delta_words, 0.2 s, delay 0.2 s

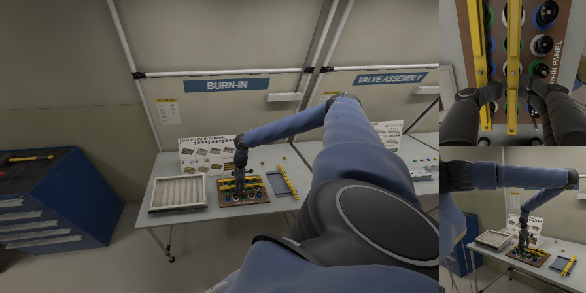R 120 832 580, 2 100 -1, 7 -1 -100, 16, tips 0 -20 176, 15 18 178, -15 19 178. Base. Camera 887, 0 64 77, 100 0 0

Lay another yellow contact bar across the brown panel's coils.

R down 2 tipaway 0 open 2t500498500i500502500m500502500 B500500500
